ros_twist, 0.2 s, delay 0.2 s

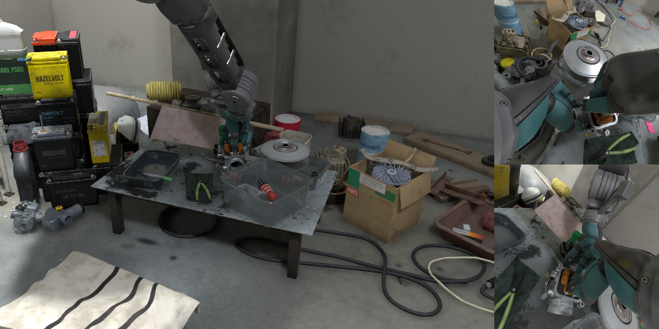R 483 29 94, 1 1 -100, 5 100 1, 0, tips 19 39 105, 19 53 107, 7 45 63, -11 43 56. L 479 65 60, -28 -70 -66, -89 -8 46, 17, tips 15 -24 125, 15 -67 125, 7 -45 63, -10 -43 56. Base. Camera 459 -1126 639, 4 89 -46, 100 -4 2

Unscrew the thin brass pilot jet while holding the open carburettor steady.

right_twist: {linear: {x: 0.004, y: -0.001, z: 0.006}, angular: {x: 0.00, y: 0.00, z: 0.00}}
right_gripper: {position: 0.000}
right_thumb: {thumb_x: -0.004, thumb_y: -0.074, thumb_z: 0.038}
right_index: {index_x: -0.010, index_y: 0.064, index_z: 0.037}
right_middle: {middle_x: 0.000, middle_y: 0.000, middle_z: 0.000}
right_ring: {ring_x: 0.000, ring_y: 0.000, ring_z: 0.000}
left_twist: {linear: {x: 0.000, y: 0.000, z: 0.000}, angular: {x: 0.00, y: 0.00, z: 0.00}}
left_gripper: {position: 0.002}
left_thumb: {thumb_x: -0.006, thumb_y: -0.001, thumb_z: -0.001}
left_index: {index_x: 0.000, index_y: 0.000, index_z: 0.000}
left_middle: {middle_x: 0.000, middle_y: 0.000, middle_z: 0.000}
left_ring: {ring_x: 0.000, ring_y: 0.000, ring_z: 0.000}
cmd_vel: {linear: {x: 0.000, y: 0.000}, angular: {z: 0.00}}
